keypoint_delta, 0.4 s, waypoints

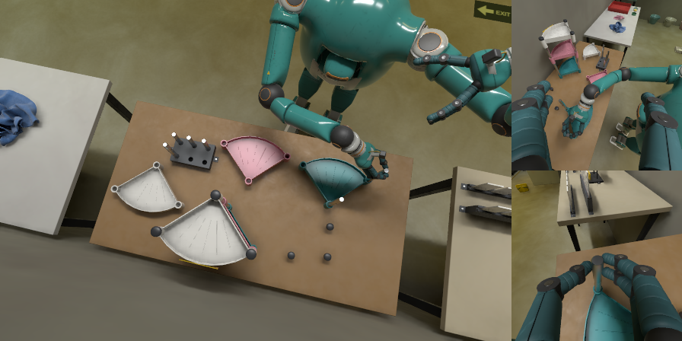R 442 1003 223, 76 56 -34, -39 -3 -92, 12, tips 0 -14 146, 12 15 148, -12 14 147. L 399 630 335, -81 58 -8, -10 0 99, 126, tips 0 75 145, 12 -74 147, -12 -74 147. Base. Camera 1208, -1 98 22, 100 1 0

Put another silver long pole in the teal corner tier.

R500498500506501514494500487t500490499i500509499m500509499 L500500500 B500500500
